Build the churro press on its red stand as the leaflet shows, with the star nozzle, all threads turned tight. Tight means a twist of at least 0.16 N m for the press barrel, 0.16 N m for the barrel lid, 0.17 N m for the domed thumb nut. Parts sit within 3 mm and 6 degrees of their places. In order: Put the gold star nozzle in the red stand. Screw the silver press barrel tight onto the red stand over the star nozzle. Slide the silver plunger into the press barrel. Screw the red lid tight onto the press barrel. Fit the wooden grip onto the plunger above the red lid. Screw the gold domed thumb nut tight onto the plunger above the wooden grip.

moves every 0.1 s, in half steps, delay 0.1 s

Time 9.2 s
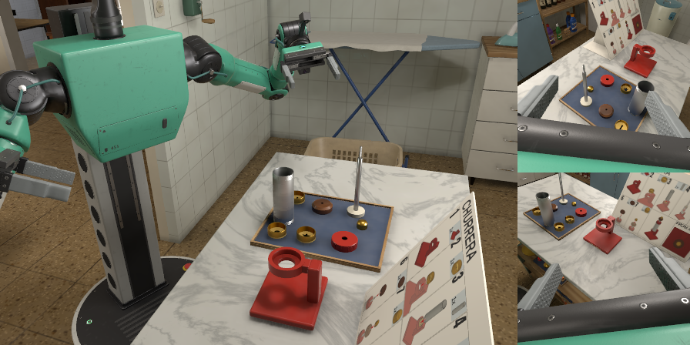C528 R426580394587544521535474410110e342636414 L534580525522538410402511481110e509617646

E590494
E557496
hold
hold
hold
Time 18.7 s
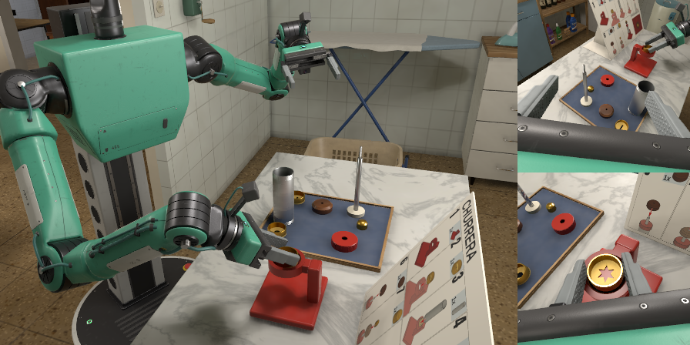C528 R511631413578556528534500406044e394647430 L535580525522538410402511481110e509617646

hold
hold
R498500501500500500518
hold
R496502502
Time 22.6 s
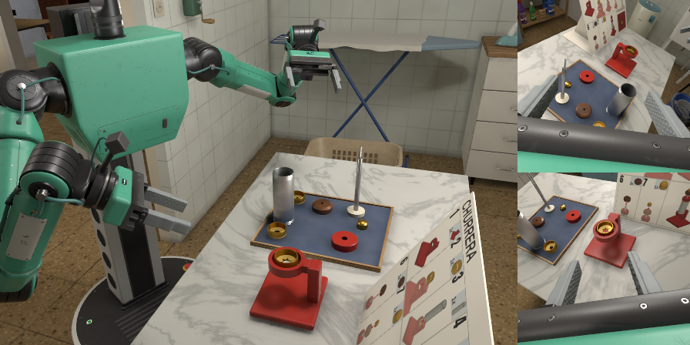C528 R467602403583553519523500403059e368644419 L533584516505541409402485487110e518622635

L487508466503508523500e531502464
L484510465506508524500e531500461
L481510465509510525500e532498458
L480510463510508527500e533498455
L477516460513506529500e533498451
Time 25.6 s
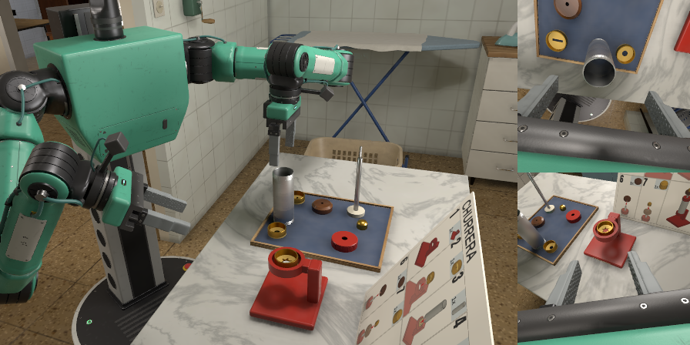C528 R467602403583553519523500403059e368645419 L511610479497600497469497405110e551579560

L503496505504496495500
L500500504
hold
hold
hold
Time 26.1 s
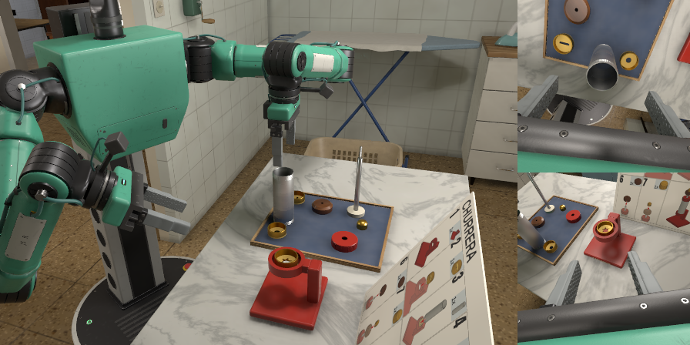C528 R467602403583553519523500403059e368644419 L512610479500600500472500404110e551578560

hold
hold
R498498501 L496498502
L497496504
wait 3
L496518502e502488504
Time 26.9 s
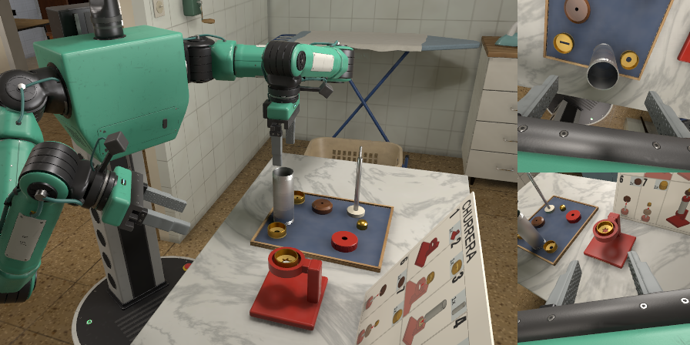C528 R466602403583553519523500403059e368644419 L512609479500600500471500404110e551578560

L495536503499498498477e503484510
L496544505e501500511
L496546505499498498465
L497546504
L498542501
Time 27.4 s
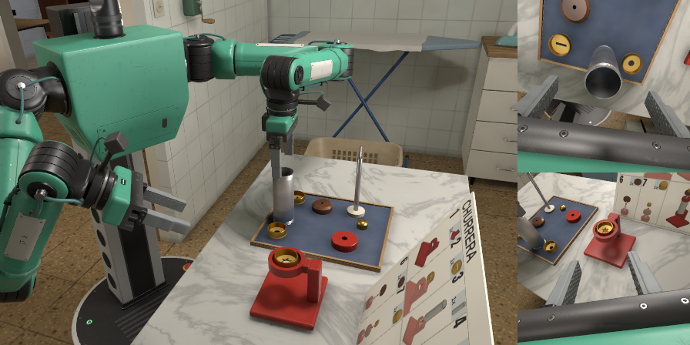C528 R466602403583553519523500403059e368644419 L511618480501600500473500404110e552577562

L498534501
L496524502498500501460
L496512502500500500460
L498502501500502500460
L500502500500502500490
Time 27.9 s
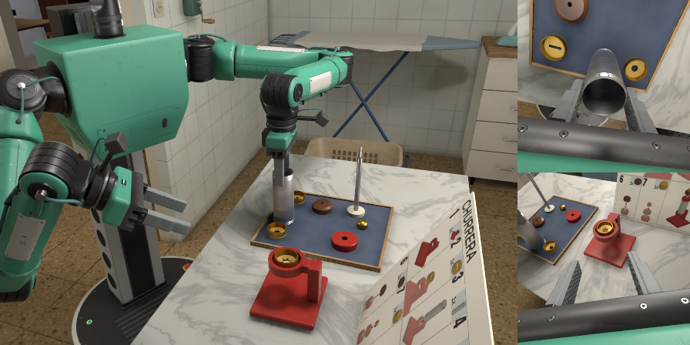C528 R466602403583553519523500403059e368644419 L511627480501600499472500404051e552581563

L498502501500500500490
L498502501500500500490
hold
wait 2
L498474496500498500500
L499444489500494500500
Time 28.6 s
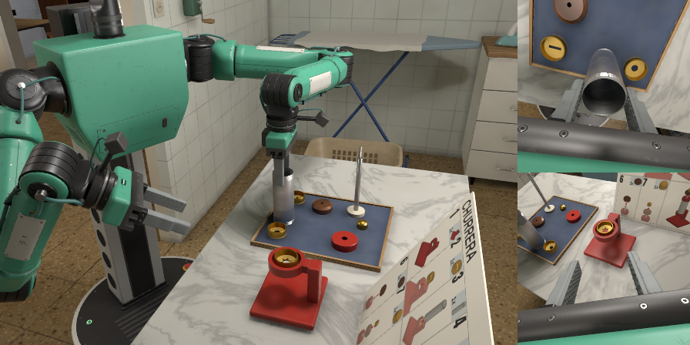C528 R466602403583553519523500403059e368644419 L511627480501600499472500404051e551582563

L498426470500484500500
L496426450500474500500
L498436440500468500500
L497448438500464500500e484462440
L496458437500462500500e483448446
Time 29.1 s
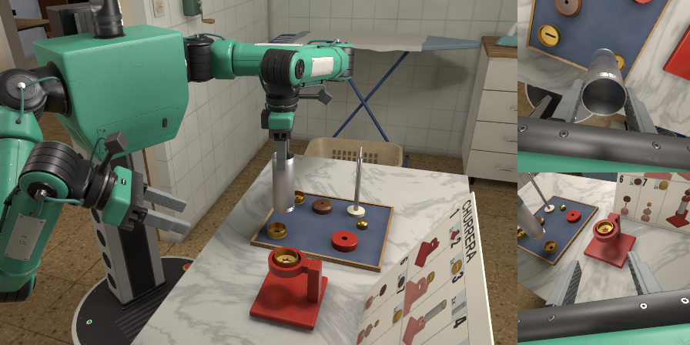C528 R466602402583553519523500403059e368644419 L511609468500600500493500400051e549572549

L495462435499462498500e479450443
L495464435499462498500
L495470435499464498500
L498472431499464498500
L498474431498462501500
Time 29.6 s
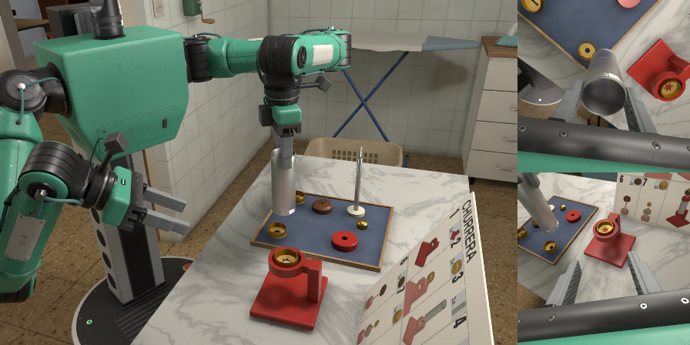C528 R466602403583553519523500403059e368644419 L510601452501600500525500403051e544563536

L498474431498462501500
L496476432499464498500
L496478432499464498500
L497480429499462498500
L497486422498464501500
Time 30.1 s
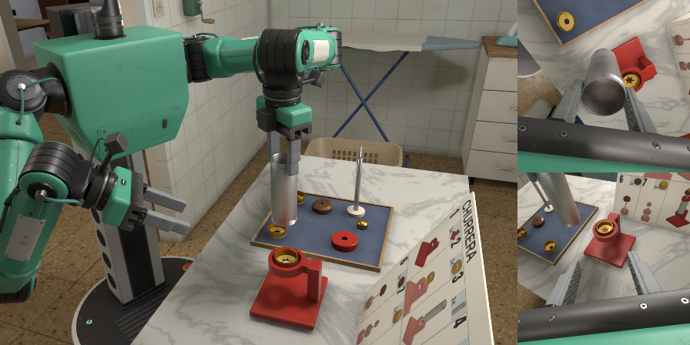C528 R466602402583553519523500403059e368644419 L510594430501600500560500420051e532557517

L496494416498468501500
L497512429499478498500
L498526454499488498500
L500520479
hold
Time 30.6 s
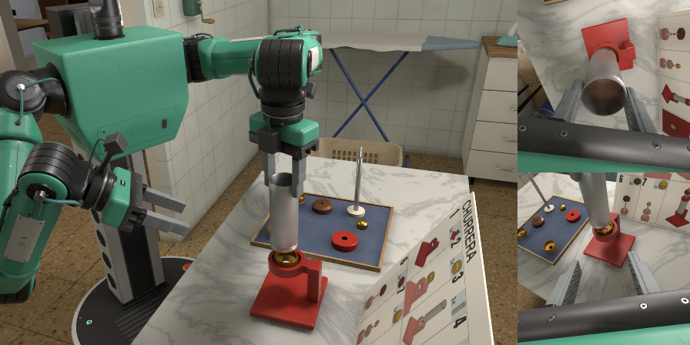C528 R466602402583553519523500403059e368644419 L509597412500600500576500434051e520558503

hold
hold
hold
hold
L500498504
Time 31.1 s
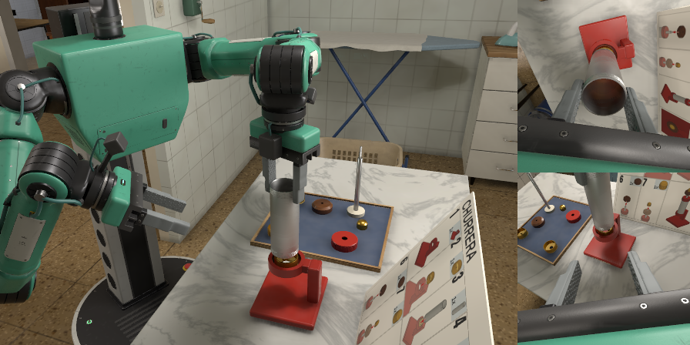C528 R466602402583553519523500403059e368644419 L509597412500600500575500434051e520558503

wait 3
L503506505
L506514506
L506518506
L502516504
L499514503
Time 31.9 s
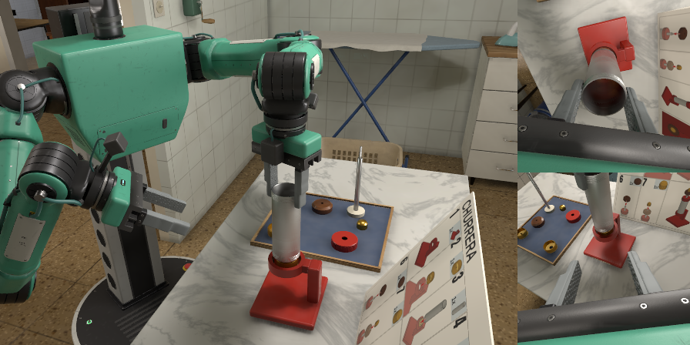C528 R466602402583553519523500403059e368644419 L510601413500600500575500434051e522560504

L499512503
L500510504
L500506504
L499504503
hold
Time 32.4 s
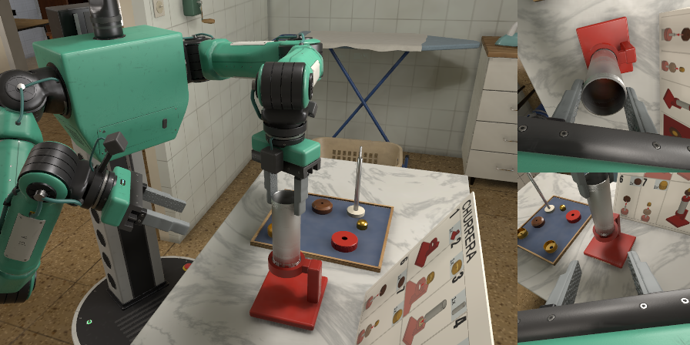C528 R466602402583553519523500403059e368644419 L510603413501600500575499434051e522562504

hold
L502502504500544500500
L502502504498588501500
L502502504499606503500
L502502504501610502500
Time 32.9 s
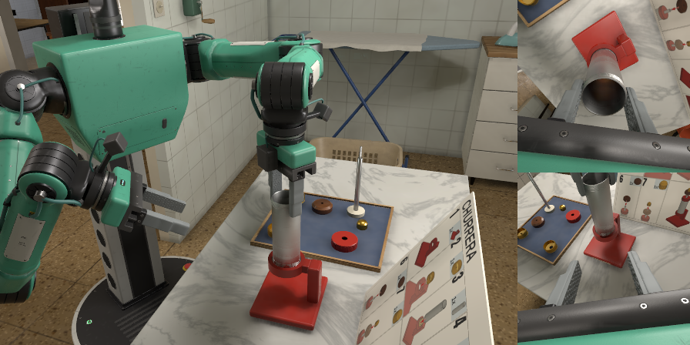C528 R466602402583553519523500403059e368644419 L510603413501600499533499406051e522562505

L501502502500610500500
L501502502500610500500
L501502502500608500500
L503502501500608500500
L503502501500610500500
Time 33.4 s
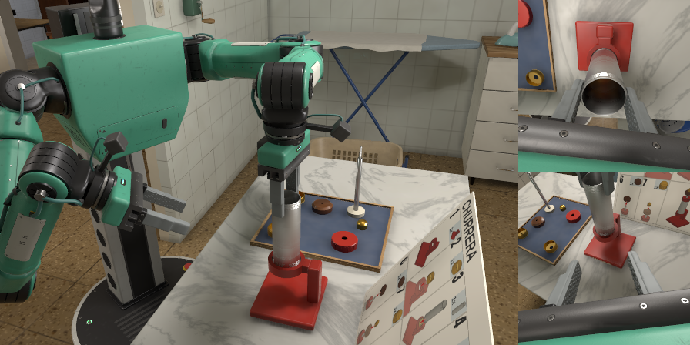C528 R466602403583553519523500403059e368644419 L510604413501600499438500422051e522563505

L503502501500610500500
L503502501500608500500
L503502501500608500500
L501502502500610500500
L500502500500610500500
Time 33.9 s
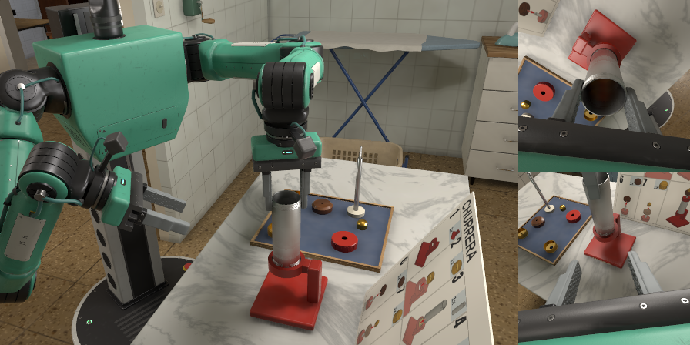C528 R466602402583553519523500403059e368644419 L510604413501600499401501512051e523563505

L500502500500608500500
L500502500501610502500
L500502500501610502500
L500502500501610502500
L500502500501610502500
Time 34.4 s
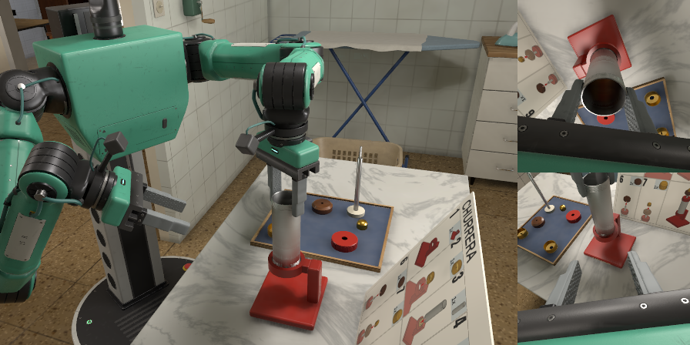C528 R466602403583553519523500403059e368644419 L511604413501600500457501590051e522563504

L498502501501610502500
L498502501501610502500
L498502501501608502500
L498502501501608502500
L499500503500610500500
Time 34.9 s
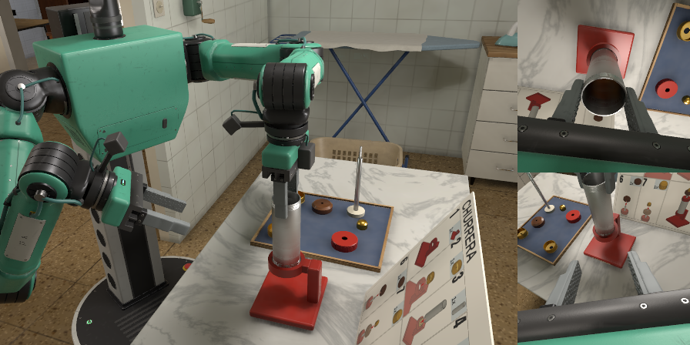C528 R466602402583553519523500403059e368644419 L510604413501600499553500585051e522564504

L499502503500610500500
L499502503500604500500
L499500503500576500500
L499502503500544500513
L499502503500518500500
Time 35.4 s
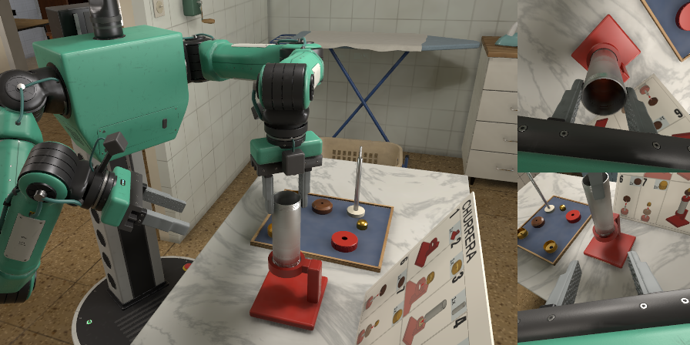C528 R466602402583553519523500403059e368644419 L510604413501600499597499523051e522564504

L500502504500496500500
L500498504500454500500
L500496504500412500500
L499496503500394500500
L499498503500392500500
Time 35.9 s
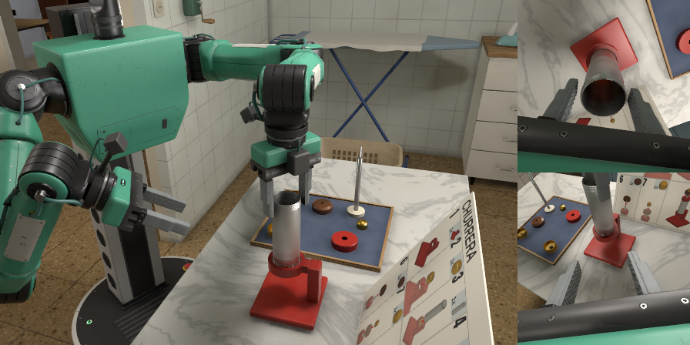C528 R466602402583553519523500403059e368644419 L510604413501600500573500568064e522564504

L499498503500392500500
L500498504500392500500
L500498504500390500500
L499498503500390500500
L499498503499390498500
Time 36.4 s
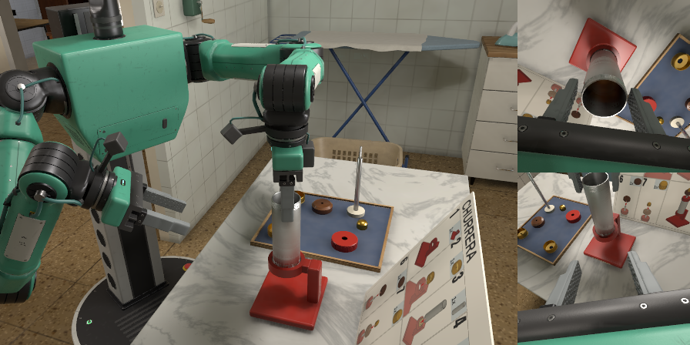C528 R466602402583553519523500403059e368644419 L510604413500600500480500598064e522563504

L499498503499392498500
L500498504500392500500
L500498504500390500500
L502498504500390500500
L501498502500390500500
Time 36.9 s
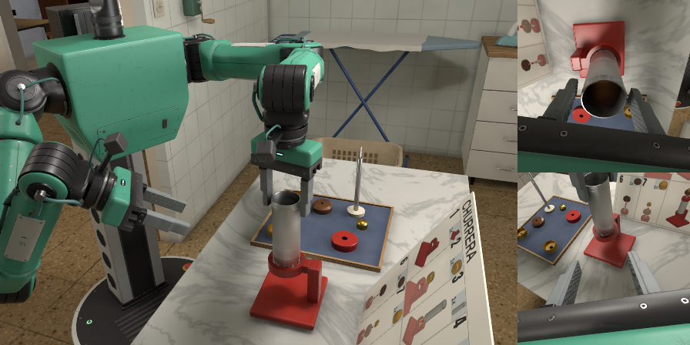C528 R466602402583553519523500403059e368644419 L510604413500600500410500544064e522563504

L499498503500390500500
L499498503499390498500
L500498504499390498500
L500498504500392500500
L499498503500392500500
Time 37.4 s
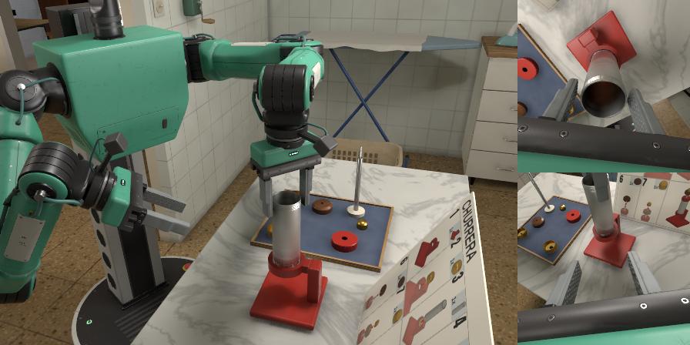C528 R466602402583553519523500403059e368644419 L510604413500600500422500437064e523562505

L499498503500390500500
L499498503500390500500
L500498504500390500500
L499498503500390500500
L499498503500392500500
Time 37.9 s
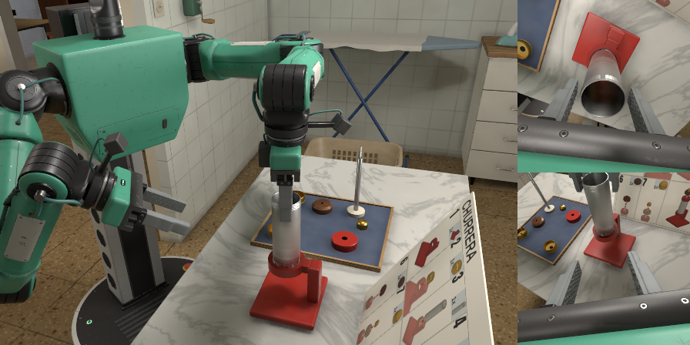C528 R466602402583553519523500403059e368644419 L510604413500600499513499401064e522562505

L500498504500392500500
L500498504502398499460
L502498504500434500460
L499498503500474500460
L501498502500494500490
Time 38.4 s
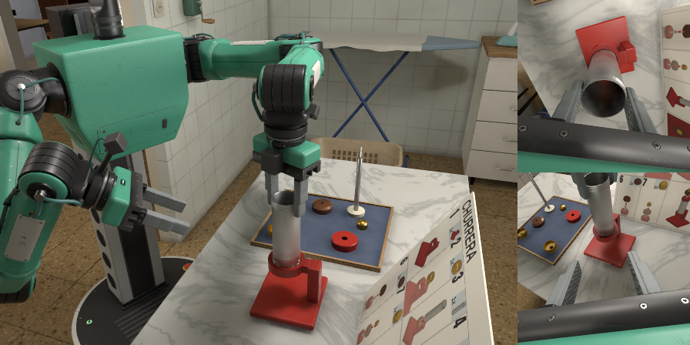C528 R466602402583553519523500403059e368644419 L510604413501600500574499433051e522561505

L501498502500500500490
L501498502500502500490
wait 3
L501498502500546500500
L501498502500590500500
L501498502500610500500
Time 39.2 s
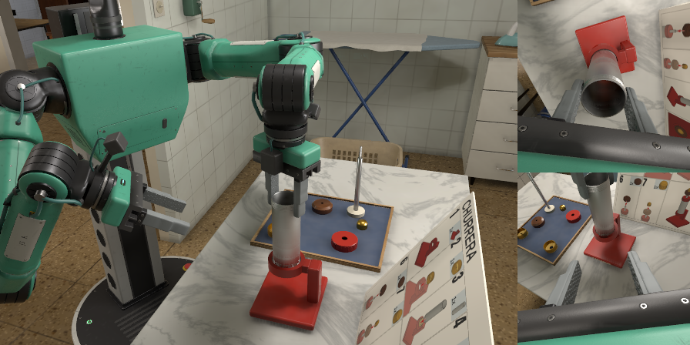C528 R466602402583553519523500403059e368644419 L510604413501600500558499418051e522561505

L499498503500612500500
L499498503498612501500
L499498503500610500500
L499498503501610502500
L499498503501610502500
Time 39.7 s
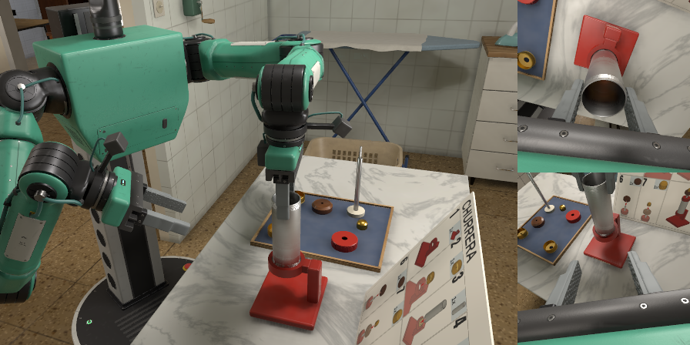C528 R466602402583553519523500403059e368644419 L510604413501600500460500408051e522562505

L499498503501608502500
L499498503501608502500
L499498503501610502500
L499498503501610502500
L499498503501610502500
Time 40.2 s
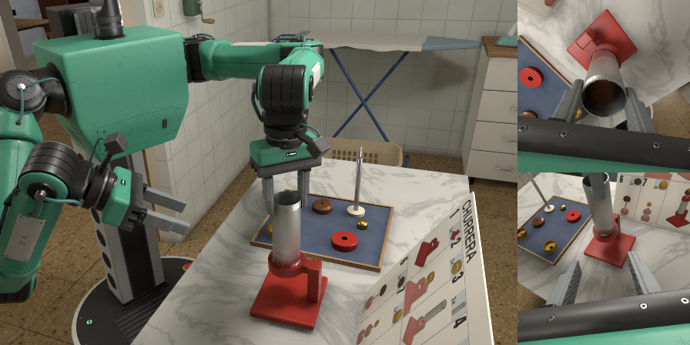C528 R466602402583553519523500403059e368644419 L510604413501600500401501486051e523563505

L499498503501610502500
L499498503501610502500
L499498503501608502500
L499498503501608502500
L499498503501610502500
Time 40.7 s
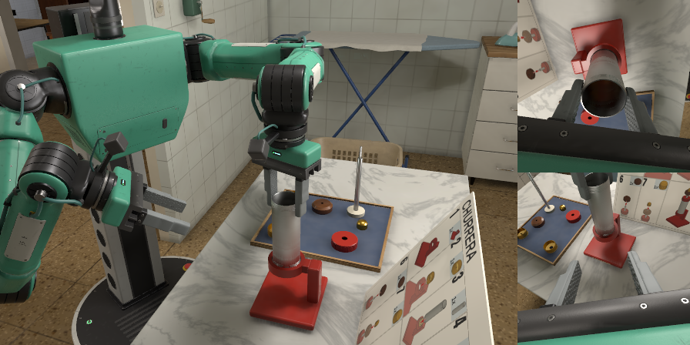C528 R466602402583553519523500403059e368644419 L510605413501600499436501577051e523563505

L499498503501610502500
L499498503503608501500
L499498503503608501500
L499498503503604501500
L499498503503576501500
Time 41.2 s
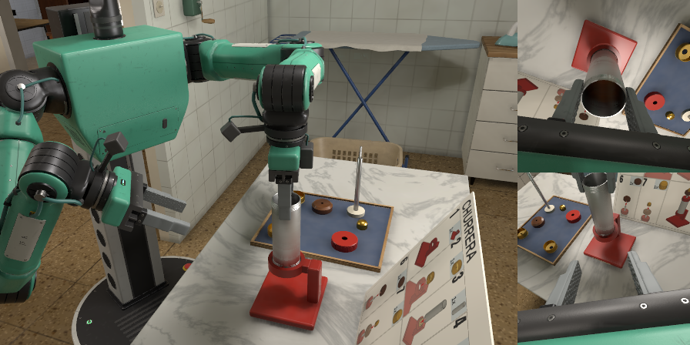C528 R466602402583553519523500403059e368644419 L510605413501600499522501597051e523564505

L499498503502544499513
hold
L500498504503496501500
L500498504501452502500
L500498504500412500500
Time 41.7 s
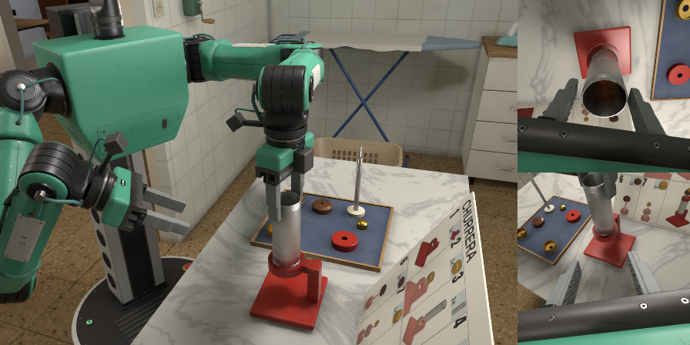C528 R466602402583553519523500403059e368644419 L510605413500600500552500585064e522564504

L500498504500392500500
L499498503500390500500
L499498503500390500500
L500498504500390500500
L500498504500388500500
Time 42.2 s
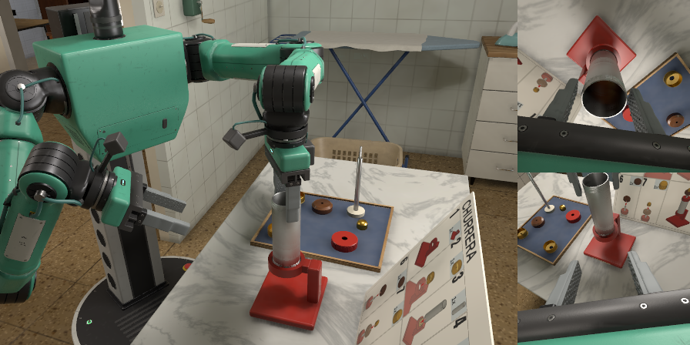C528 R466602402583553519523500403059e368644419 L510605413500600500457500590064e523563505

L500498504502388499500
L499498503502388499500
L499498503499388498500
L501498502499388498500
L502498504500388500500
